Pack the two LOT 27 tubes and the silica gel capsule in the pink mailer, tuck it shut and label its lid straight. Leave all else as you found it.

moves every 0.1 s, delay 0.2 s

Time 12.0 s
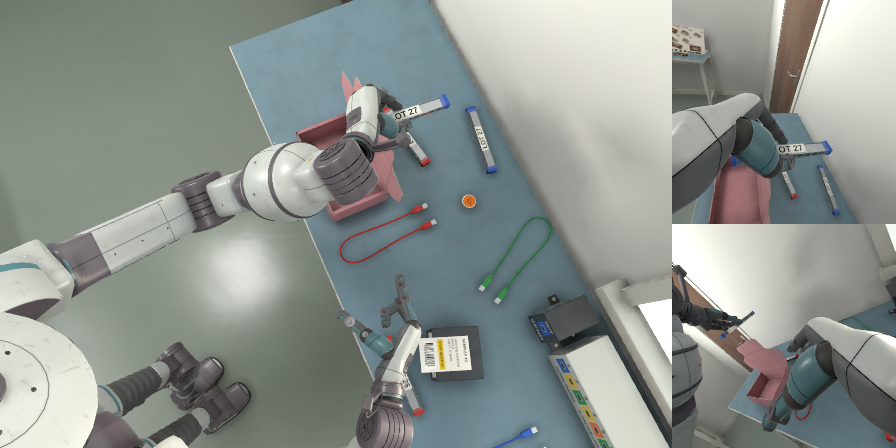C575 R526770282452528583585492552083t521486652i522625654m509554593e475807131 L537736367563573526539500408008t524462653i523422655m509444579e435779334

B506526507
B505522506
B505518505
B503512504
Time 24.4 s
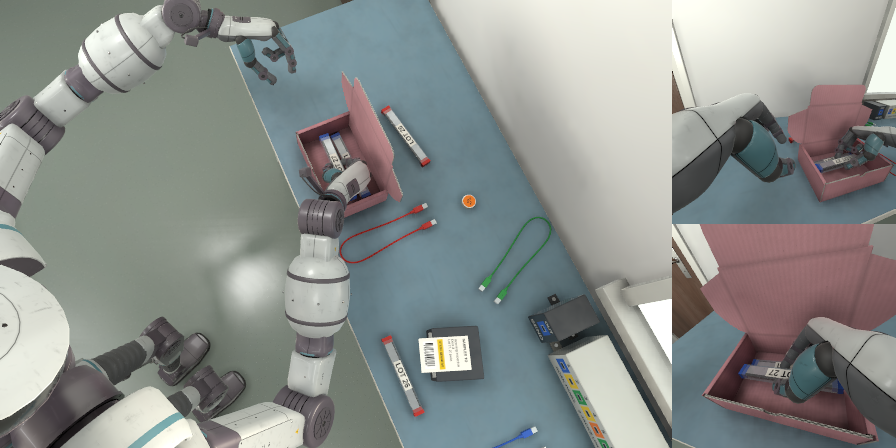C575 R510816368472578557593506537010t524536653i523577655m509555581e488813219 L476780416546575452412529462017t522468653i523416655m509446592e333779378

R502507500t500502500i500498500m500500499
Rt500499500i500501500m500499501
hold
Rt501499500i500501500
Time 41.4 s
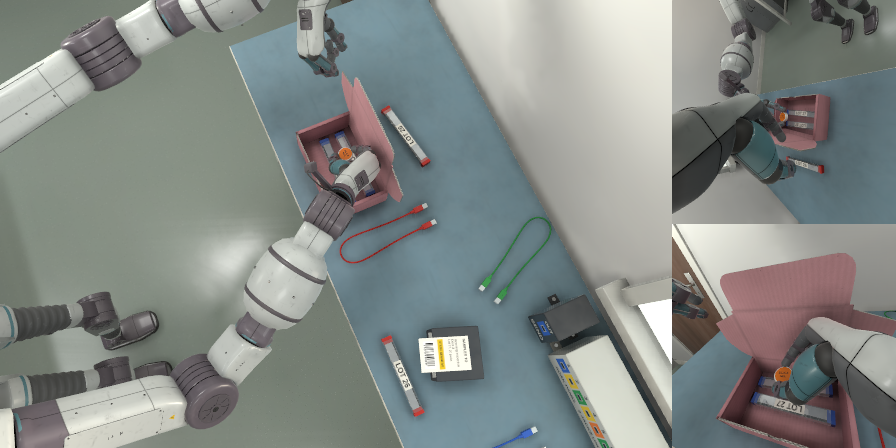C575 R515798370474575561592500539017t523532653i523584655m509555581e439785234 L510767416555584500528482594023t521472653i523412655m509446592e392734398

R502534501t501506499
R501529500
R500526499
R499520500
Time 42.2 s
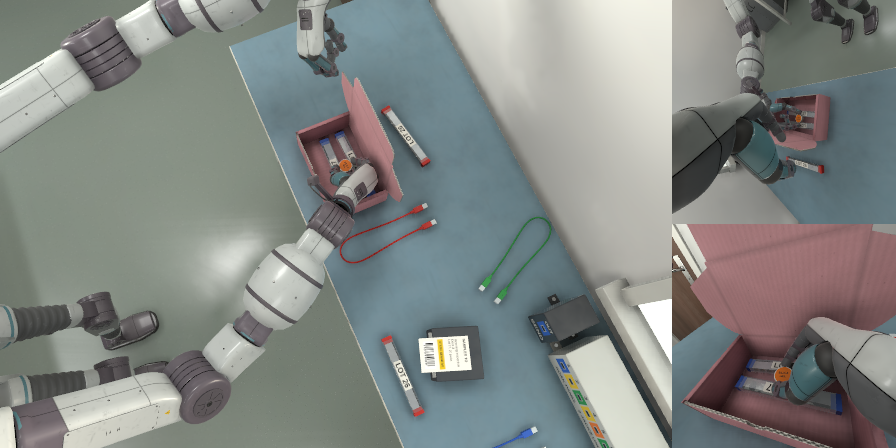C575 R516819370474575561592500539017t523532653i523584655m509555582e434790236 L510767416555584500528482594023t521472653i523412655m509446592e392734398

Ri500502500
Rt500499500
Rt500497500i499505500
Rt499493500i499508500m500499503
Rt498493500i498509500m500499507
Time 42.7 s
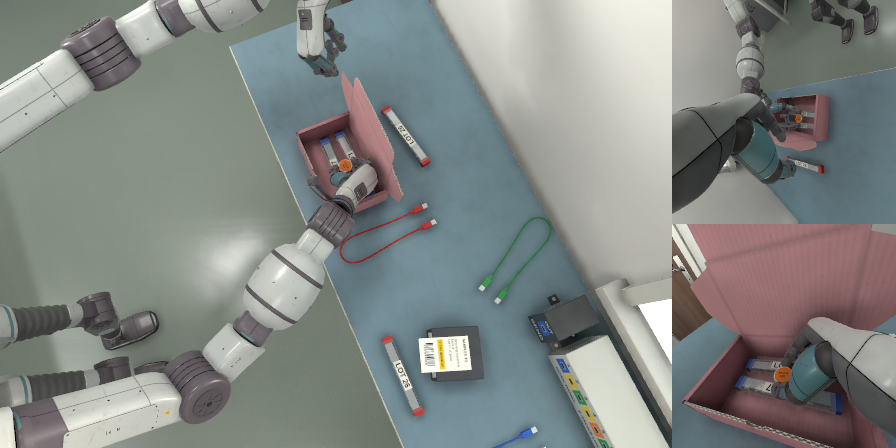C575 R516819370474575561592500539019t524531654i523585655m509555582e434790236 L509767416555584500528482594023t521472653i523412655m509446592e392734398

Rt497494499i498508500m500500508
Rt497497499i498506500m500500507
Rt499501500
Rm500500503
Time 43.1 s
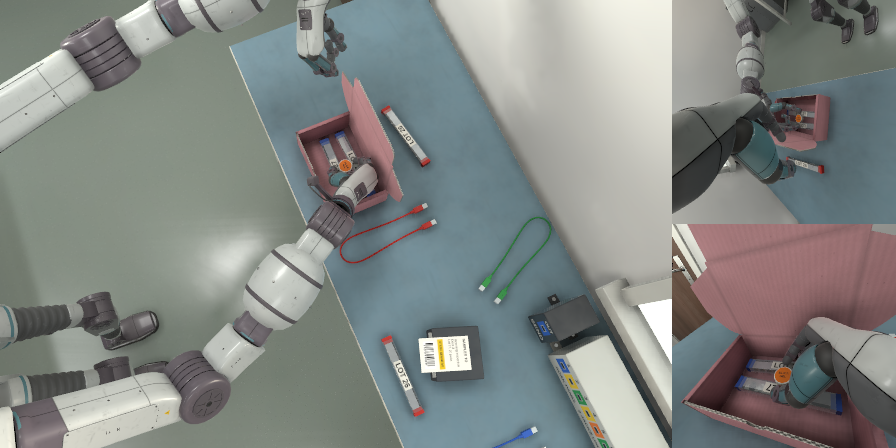C575 R516819370474575561592500539028t522524653i522591654m509554588e434790236 L509767416555584500528482594023t521472653i523412655m509446592e392734398

Ri499503500
Rt500501500
Ri499502500
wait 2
R501486497t500499500i499503501
R503469493e511492490
R505453487500499500500i499500500
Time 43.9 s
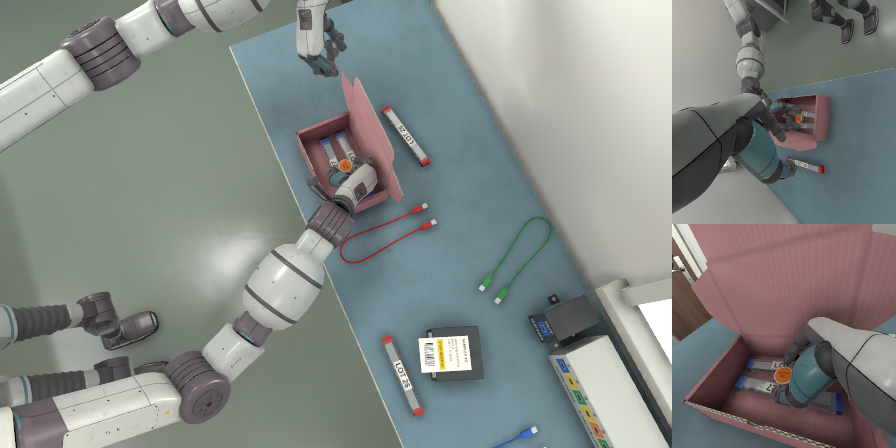C575 R516819370474575561592499539028t521525653i522592654m509554593e434790236 L509767416555584500528482594023t521472653i523412655m509446592e392734398

R506451480499497499500t500502500i500497500
R505453476499490493500t500503500i501494500
R505458473498483487500i500496499
R502468473497477483500t500501500i500497500
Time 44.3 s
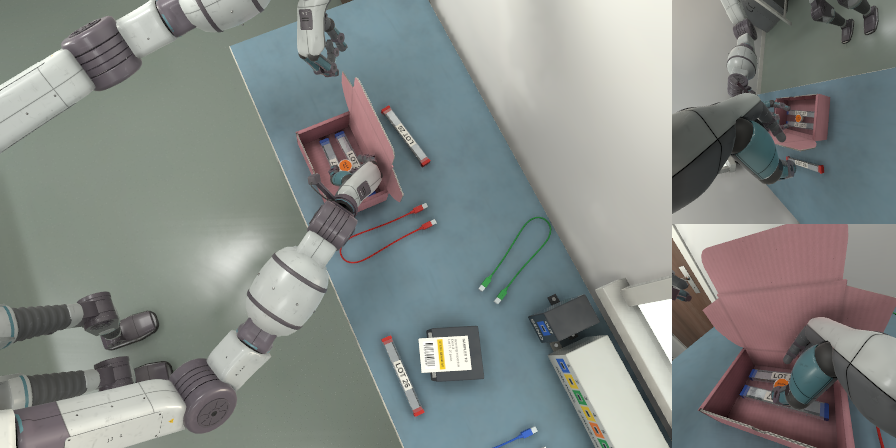C575 R517804365474575561592499540029t521524653i521594655m509554593e438787231 L510767416555584500528482594023t521472653i523412655m509446592e392735398

R501473474497474481500t500501500i500497500
R499477475497473480500t500505499i501493499m500500498
R500477475497473480500t500501500i500498500m499500500
R499477475497473480500i500501500m500500501
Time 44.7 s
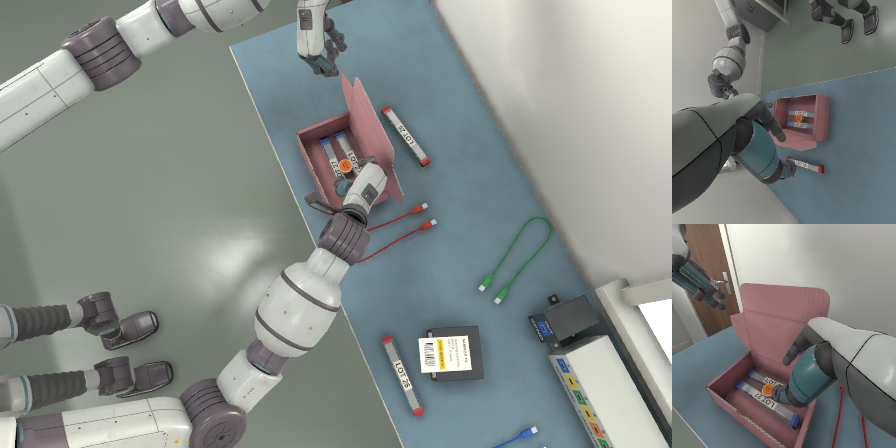C575 R518790355476583551575483564025t521527653i522590655m509554593e445780221 L510767416555584500528482594023t521472653i523412655m509446592e392735398

R499477475497472480500
R499478475497472480500
R499477475497473480500
R500478475496473480500
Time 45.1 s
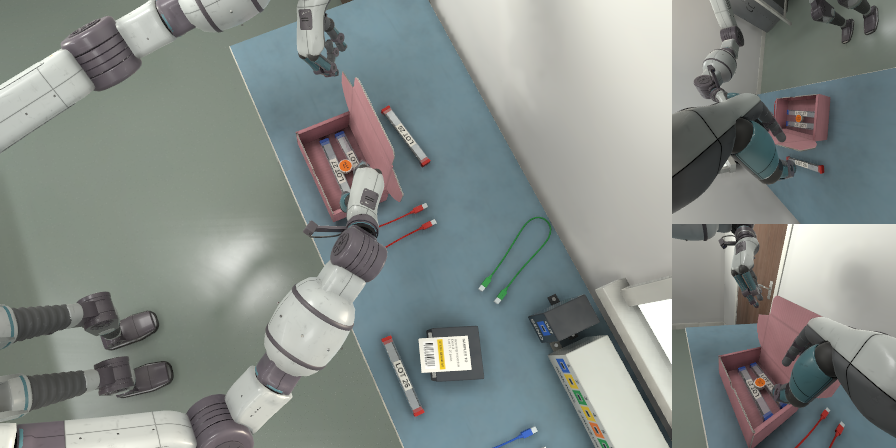C575 R517781344485591539540469586023t521528653i522588655m509554593e450773214 L510767416555584500528482594023t521472653i523412655m509446592e392735398

R500479476496473480500
R503481480496472480500
R507485484497473480500
R514489492497473480500
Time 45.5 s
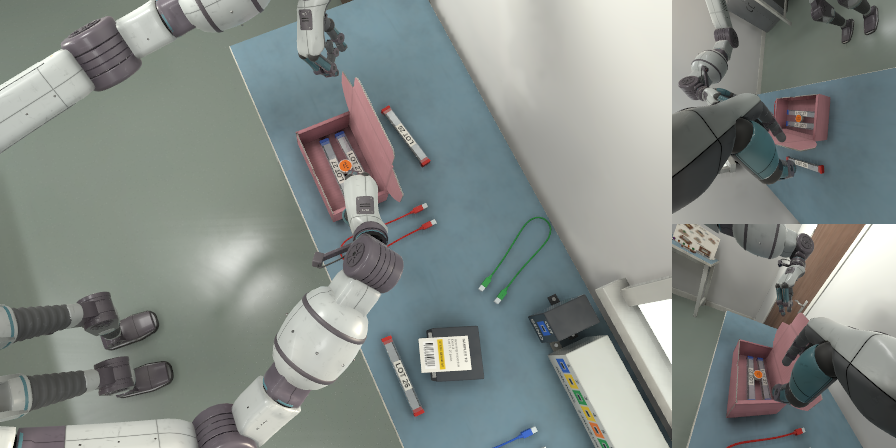C575 R518773334499595532497468595023t521528653i522588655m509554593e455765211 L510767416555584500528482594023t521472653i523412655m509446592e392735398

R519493498496473480500
R524495505496473479500
R527498509496473479500
R529500511496474479500
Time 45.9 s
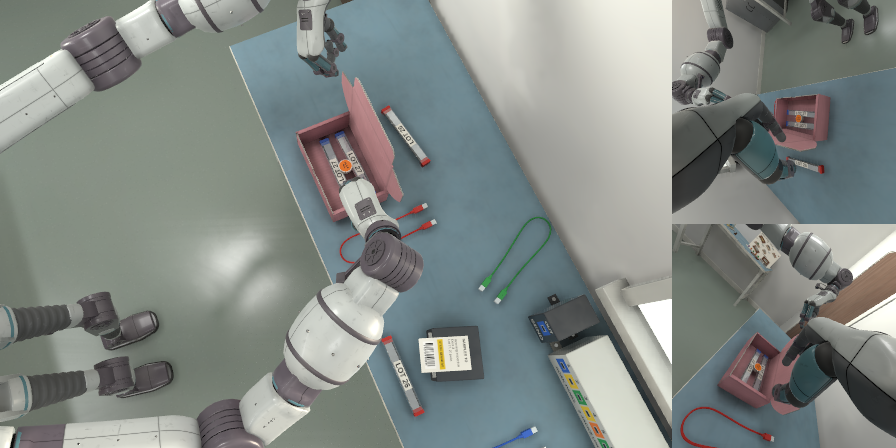C575 R523768330515594531455479587023t521528653i522588655m509554593e459756215 L510767415555584500528481594023t521472653i523412655m509446592e392735398

R530500511496474479500
R530501511496474479500
R528501510496476480500
R518500506497485487500
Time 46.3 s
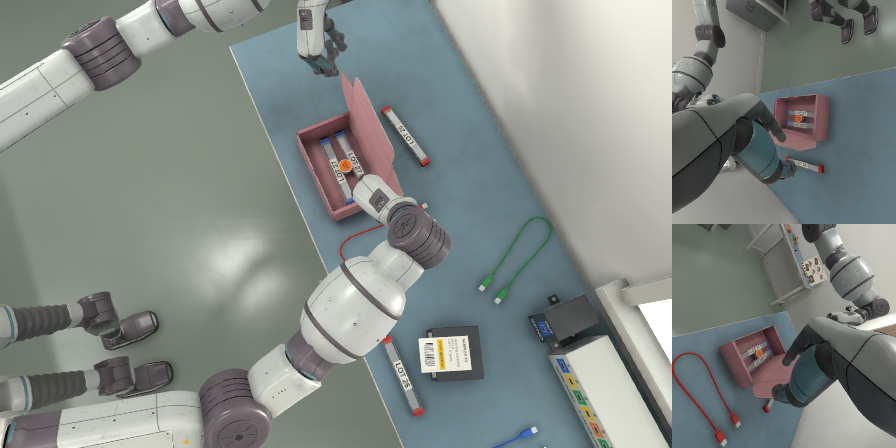C575 R535768334530589535423500564023t521528653i522588655m509554593e462743229 L510767416555584500528482594023t521472653i523412655m509446592e392735398

R507500502498494494500
hold
L500499499
hold
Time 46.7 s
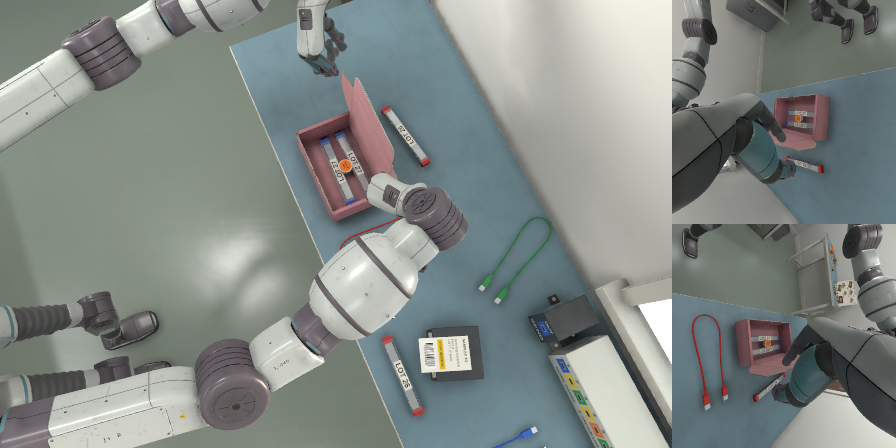C575 R543767337537584540412518545023t521528653i522588655m509554593e463733240 L510767416555584500528482594023t521472653i523412655m509446592e392735398

hold
R502512508 L506512497
R503523514t500502500i500498500 L511523492t500498500i500502500
R502530516t500505500i500495500 L512529490t500495500i500505500
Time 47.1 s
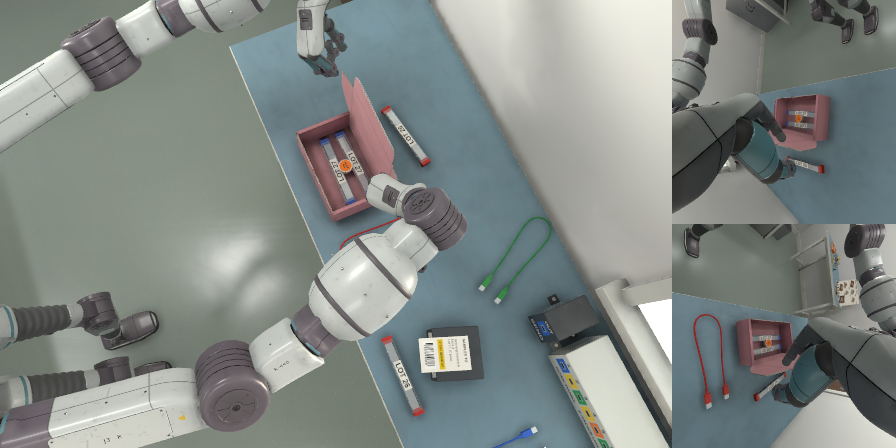C575 R543767337538584539413518545023t521528653i522588655m509554593e463733239 L510767416555584500528482594023t521472653i523412655m509446592e392735398

R502526512 L509526492t500495500
R499522509t500504500i501495500 L505521493t500496500i500505500
R497517506t500504500i501495500 L503517493t500496500i501505500
R496511503t500504500i501495500e499504499 L500509495i501505500
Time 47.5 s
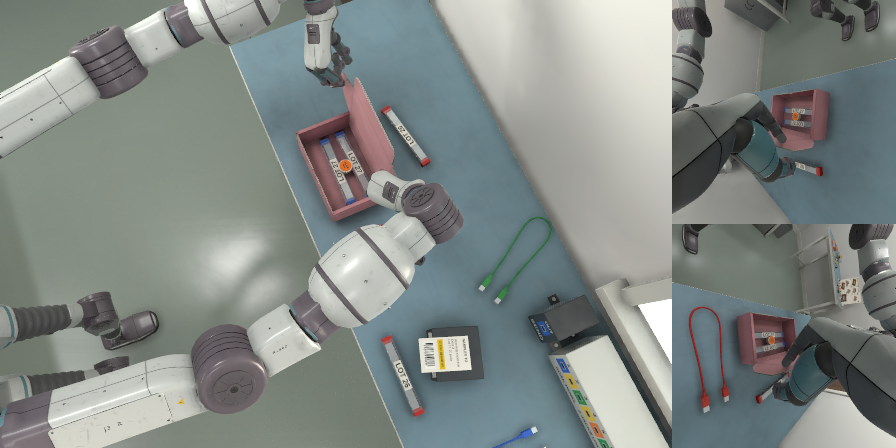C575 R544777342537584539412518545017t521532653i523585655m509554593e461734247 L514776413554584500528482594017t522469653i523416655m509446592e395737394

R497503501t500504500i500495500 L498504497t500497500i501505500
R497500499t500504500i500495500 L497500499500499500500t499497500i500505500
R496500499t500504500i501495500 L497501498t499496500i500505500
Rt500504500i501495500 L498500499t500496500i500505500
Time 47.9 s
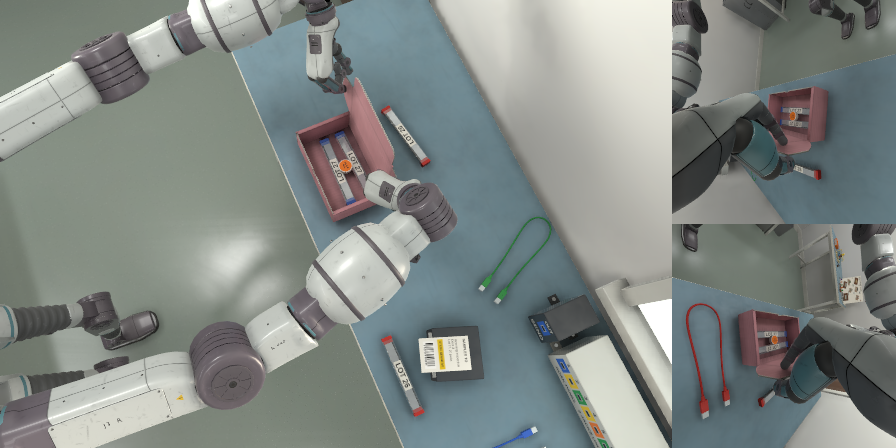C575 R543782344538584539413518545010t522536653i524579655m509554593e460735247 L514781411555584500528482594011t522465653i524421655m509446592e394740393

Rt500505500i501495500 Lt500496500i500505500
Rt500501500i500499500 Lt500499500i500505500m500500501
Rt500505498i500495498m500500498 Lt500498499i500503499
Rt501510497i501490496m500499496 Lt501493498i501507497m500500498
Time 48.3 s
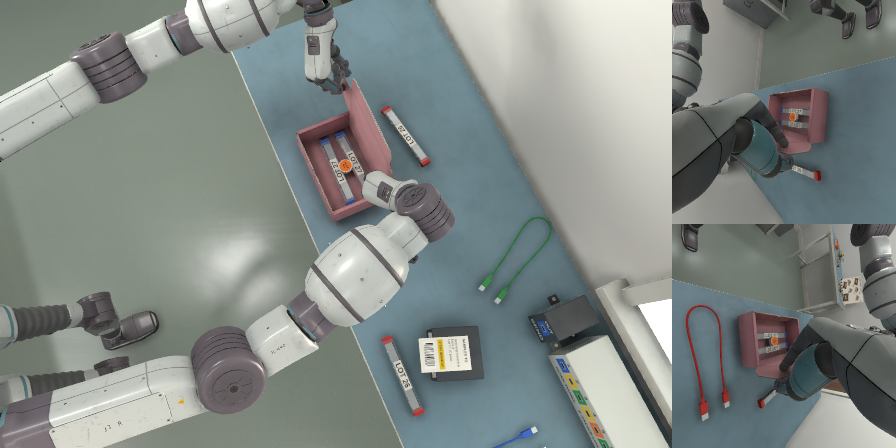C575 R542782343538584539413518545004t522540654i524574655m509554593e460737246 L513781410555584500528482594005t521461653i524427655m509446592e393741394

Rt501513496i502486495 Lt502487496i502511495m500501496
Ri502488496m500500496 Lt502486496i502512496
R501500499t501510497m500500496 L500499499i502510497m500500496
R501499499m500500496 Lt501491497m500500496
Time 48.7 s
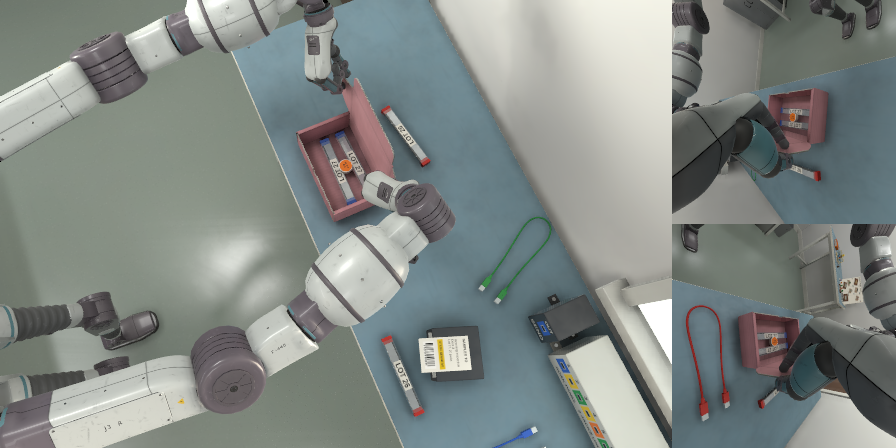C575 R542782343537584539412518545000t522544652i524570654m509553590e460736246 L513781410554584500528482594000t521459652i525431654m509446591e393741394

Rm500500496 Lt501491498i502510497m500500496
Rm500500496 Lm500500496
Ri502490497m500500496 Lt501490498m500500496
hold
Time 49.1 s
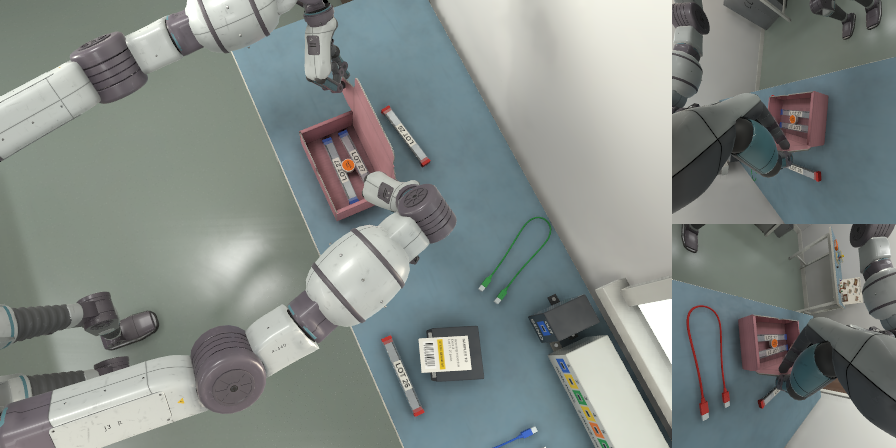C575 R542782343537584539412518545000t521545652i525569653m509554585e460736246 L513781410554584500528482594000t522456652i525432654m509446586e393741394

R498500500501503500500t502512497i502488496m500501497 L499500499500498500500t501487496i501513495m500500496
R495500500502507501500t502513496 L496500496499494500500t502486496m500499497
R492501499502511501500t502514496i501487496m500501498 L494500492497489499500i502514495
R489500500503514502500m500501498 L492500490496485499500t502486495m500498498
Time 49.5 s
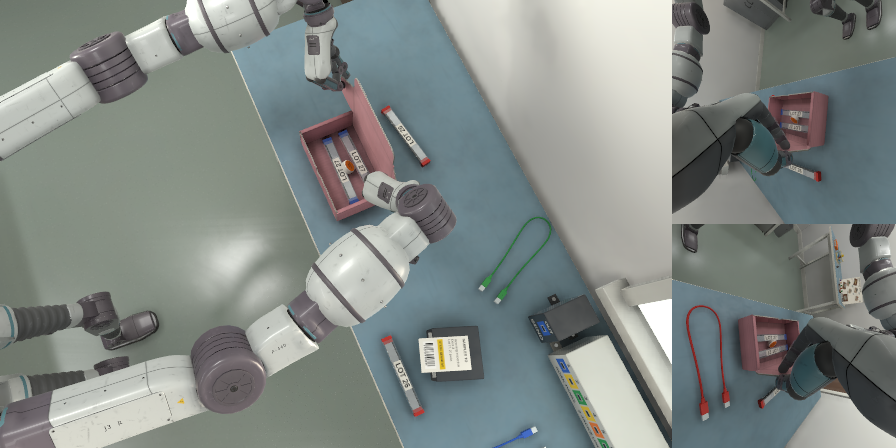C575 R542782343538584539413518546000t522545652i525568654m509554581e460737245 L513781410554584500527482595000t522455652i525433654m509446582e393742394

R486499502504517502500i502487495 L492499488495483498500t502485495e469525514
R484500504505519503500t503515495i502487495 L492499486495481498500e468525514
R484500507505520503500 L494500484494480498500
R484501508505521503500 L495501482494480498500
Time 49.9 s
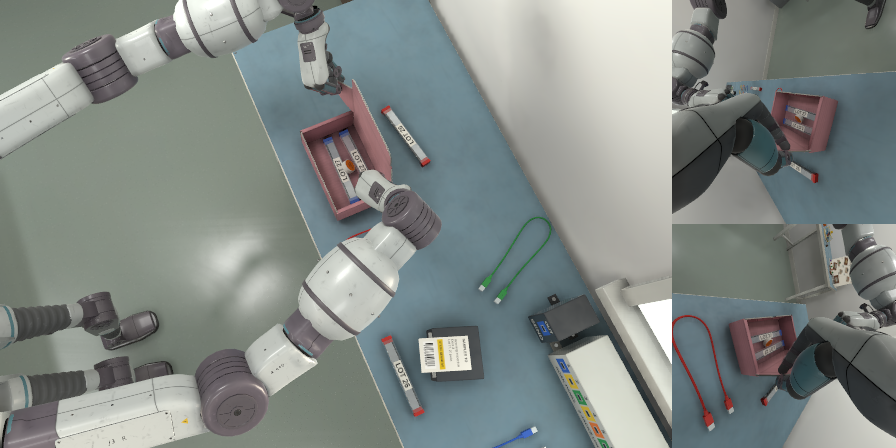C575 R538782343542584535422513562000t521546652i525566654m509555579e460747234 L510781407554584507509486599000t522455652i525435654m509444578e383751399

R486500510506521502500 L498500482494480497500
R487501511506521502500e494517485 L500500482494480497500
R488502512505518502500e495513491 L501501484495482498500
R491501512504513502500e497508497 L502500486496486498500
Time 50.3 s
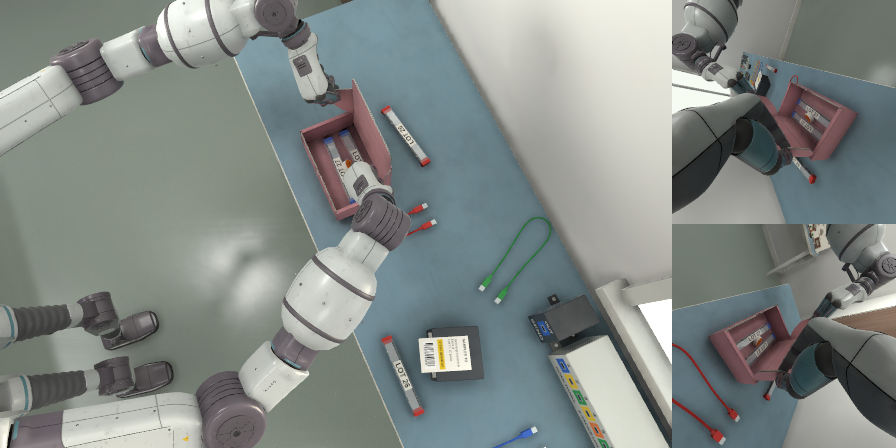C575 R532782345548583527443506582000t523547652i525565653m509556578e458756225 L508781401553584516481494598000t522454652i525435653m509444578e372760402

R490504508503508500500 L499503488498492498500
R487507501503503497500 L492507490500497496500
R483511495503500494500 L485510491503500493500
R481514492504499491500 L480513491504500491500
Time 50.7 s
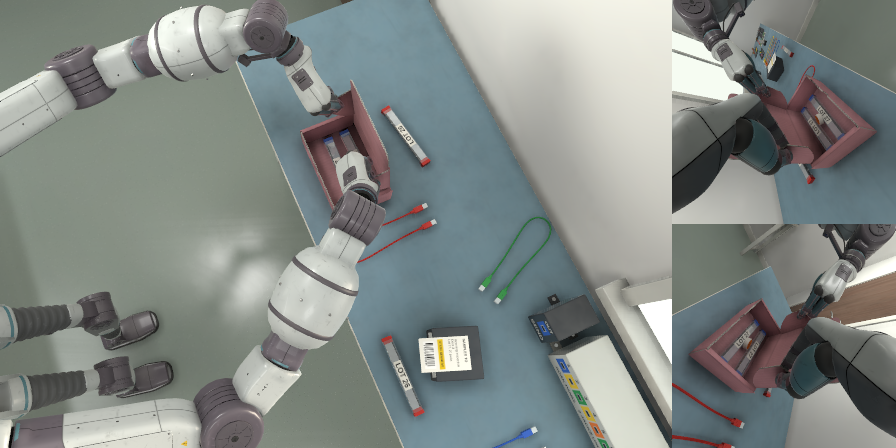C575 R529782349551583522460500592000t523548652i525566653m509556578e456761223 L508781395551583522461500592000t523453652i525435654m509444578e367765402

R480517492504500488500 L480516491505501489500
R481520492505500487500 L481518492506501487500
R482523492505499486500 L483520492506501486500
R484525492506499486500 L484522493506501486500
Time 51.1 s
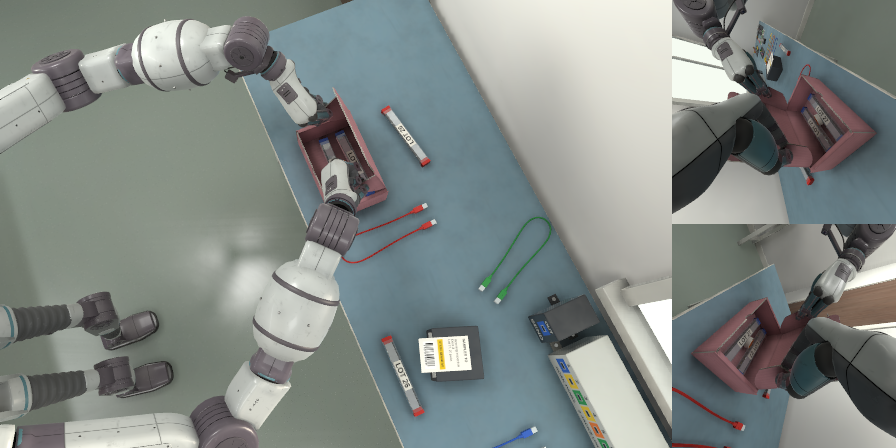C575 R522786347560576526461500592000t523548652i525566654m509556578e452769213 L502786393560576526460500592000t523453652i525435654m509444578e354772404

R486526493506500486500 L485523494506501486500
R488527494505500487500 L487523495506500487500
R490527495505500487500 L489523496505500487500
R493526495504499488500 L491522498505500488500
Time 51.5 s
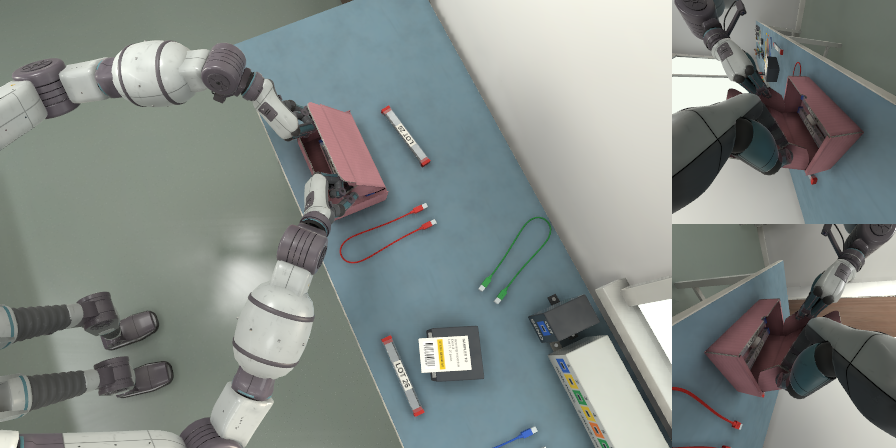C575 R516794344573560531461499592000t523548651i525566654m509556578e445781203 L496794390573561531461500592000t524453652i525435654m509444578e338781404

R495522495503500491500 L494518499504500491500
R499512498501500495500 L498508500
R500506500 L500502500
hold
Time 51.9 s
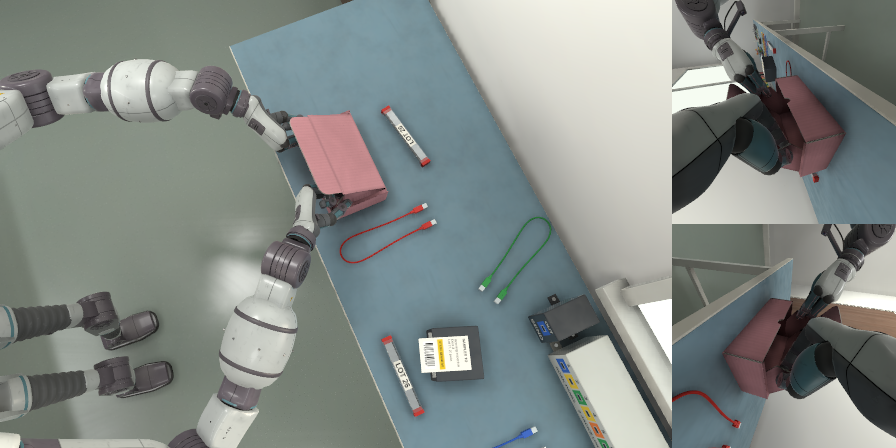C575 R513801342582546535461499592000t522548651i525566654m509556578e437790197 L492801389581546535460500592000t524453652i525435654m509444578e328787401

hold
hold
R500500500500500500500
hold
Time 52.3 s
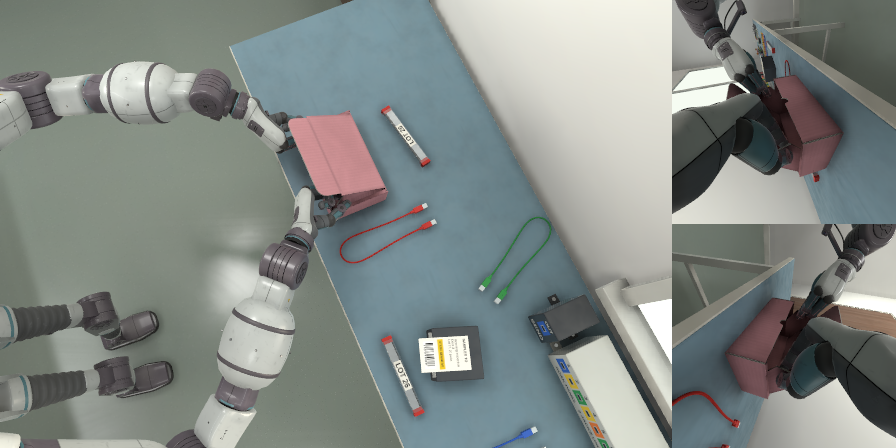C575 R513802342582544535461499592000t522548651i525566654m509556578e436791197 L492802389582545535460500592000t524453652i525435654m509444578e327788401

hold
Lt499488496i502513495
R500500500500500500500
hold
hold
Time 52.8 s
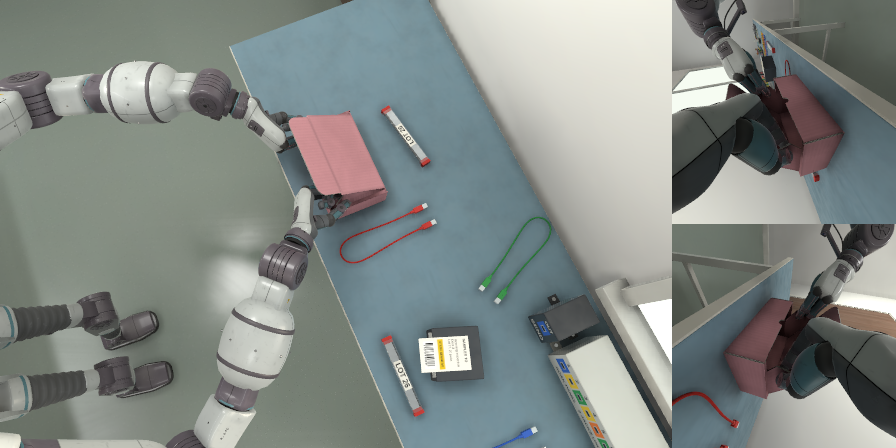C575 R512801342582544536461499592000t522548652i525566653m509556578e435791197 L492802389582545535460500592000t523453652i525435654m509444578e327788401

hold
Rt501512496
Rt501506498i501495498
Rt500499500i500501500
hold
Ri500501500
Rt500500499i500501500
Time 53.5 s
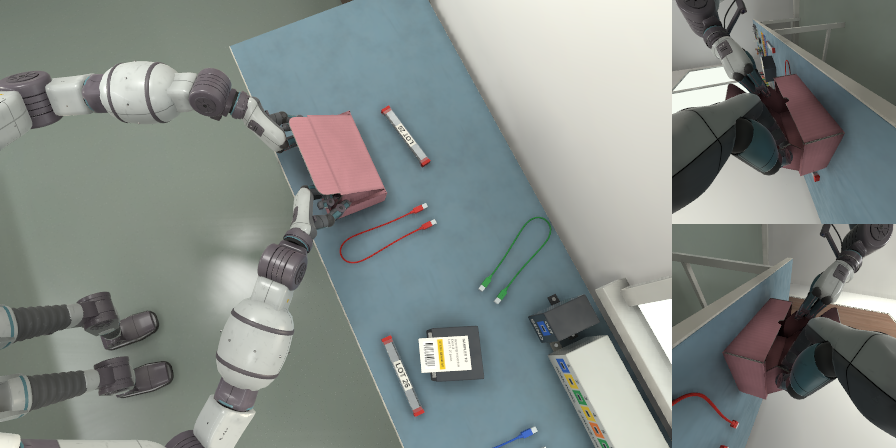C575 R512801342582544536461498592000t522546652i525567654m509556578e435791197 L492802389582545535460500592000t523453652i525435654m509444578e327788401

Rt500499500i499502500
Rt500495500i499506500m500500502
Rt500491501i499509501m500499506
Rt500490501i499509501m500499505
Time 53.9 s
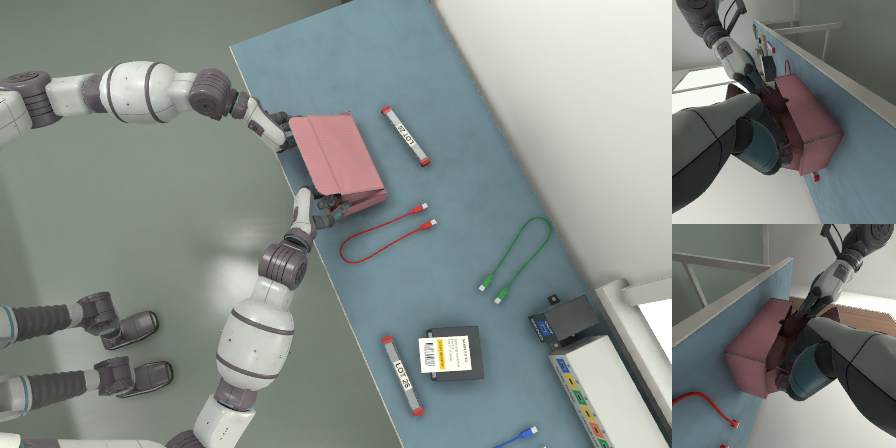C575 R512801342582544536461499592000t522544652i525568654m509556578e435791197 L492802389582545535460500592000t523453652i525435654m509444578e327788401

Rt499495501i499506501m500499509
Rt499500501i499503501m500500506
Ri500502500m500501505
R492501496499500500500t500501500i500501500m500500503
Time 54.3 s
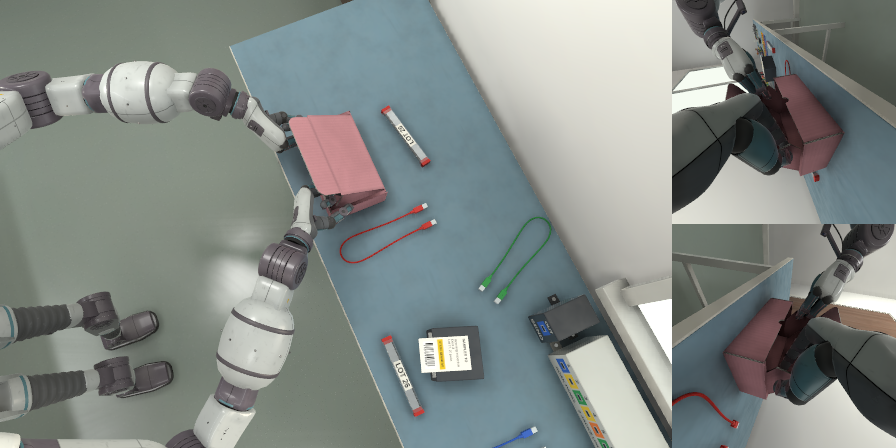C575 R512801342582544536461499592011t522535653i524578655m509554587e435791197 L492802389582545535460500592000t523453652i525435654m509444578e327788401

R478504490m499500503
R466504484
R463500480m500500502
R478494471499501502500
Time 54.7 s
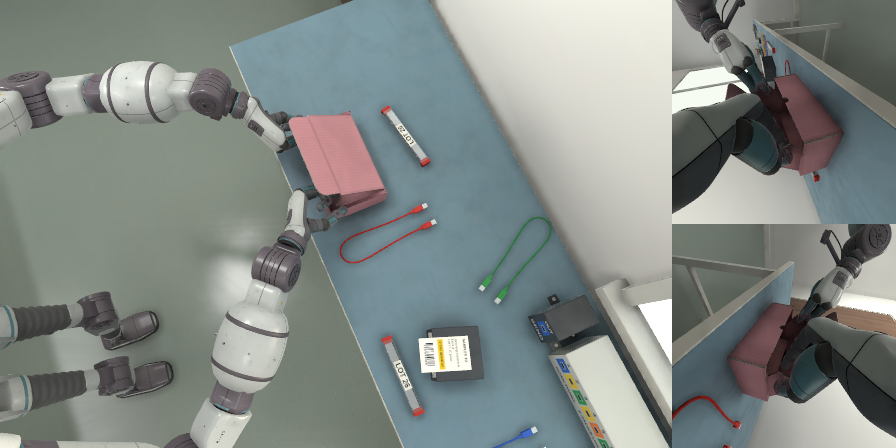C575 R507802340582545535461500592010t521537653i524579655m509554591e434792195 L492802390582545535460500592000t523453652i525435654m509444578e327788401

R501490459498501504500t500499500i500501500
R524486455497500506500t500496500i499504500
R538484458497500508500t500493500i499507500
R548482474496500510500e531460489
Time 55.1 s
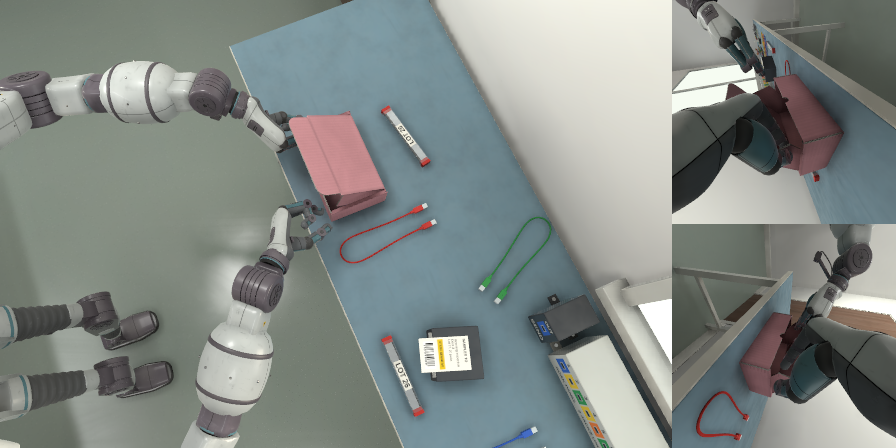C575 R500800327581547534462500592011t521536653i523580655m509554592e429794184 L492802390582545535460500592000t523453652i525435654m509444578e327788401

R554482493495500511500
R556482511495500512500
R555483520495500512500
R550487529495500511500
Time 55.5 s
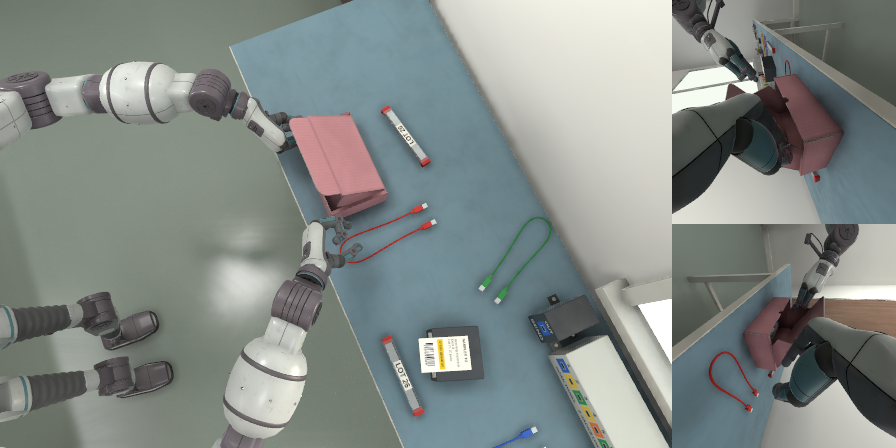C575 R519793319574559531461500592020t521530653i523586655m509554593e440779178 L492802389582545535460500592000t523453652i525435654m509444578e327788401

R544490537495500510500
R532498546496501509500
R518505552497501507500
R504513555497501505500
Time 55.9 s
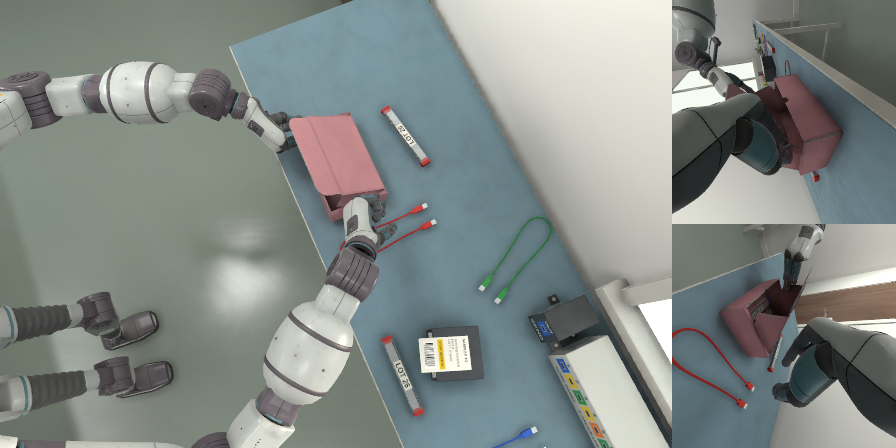C575 R538789331564572527461500592020t521530653i523586655m509554593e453767198 L492802389582545536460500592000t523453652i525435654m509444578e327788401

R495516555498500504500 Lt499488496
R490518554 Lt500494498i501506498
R489520551499500502500 Lt500501500i500499500
R487522543
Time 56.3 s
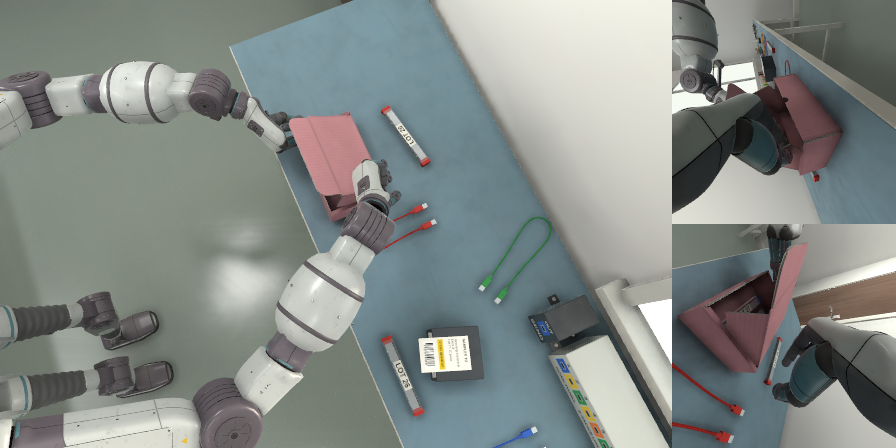C575 R539794352557578525461499592020t521530653i523586655m509554593e456762223 L492802389582545536460500592000t522453652i525435654m509444578e327788401

R486525533 Li500499500
R488525521 Lt500501500i500499500
R492520511 L500500501i499498500
R496512504 L499500503t500505500i499494500m500500502
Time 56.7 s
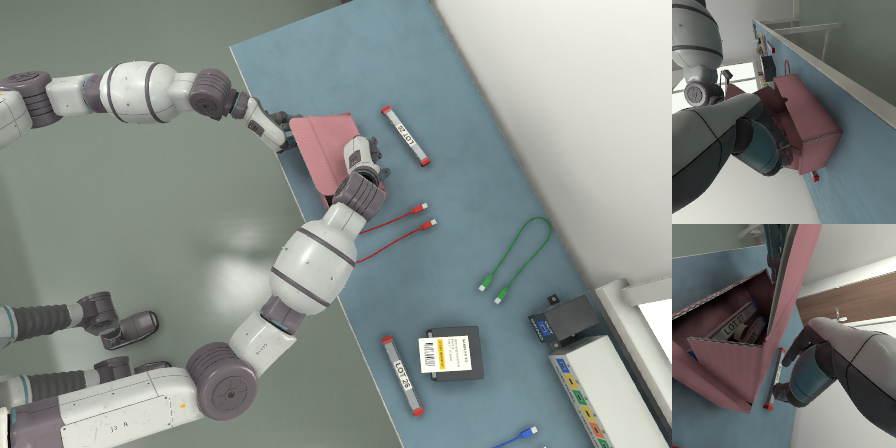C575 R534803368556579524461500592020t521530653i523586655m509554593e453762240 L492802390582545535460500592000t522455652i525434654m509444578e327788401

L498500504t500511500i498488500m500501506
L492497501500501499500t499512501i498488501m500501505
R500502500 L482493495t500506501i499491501m500500506
L472488488t499500501m500500503
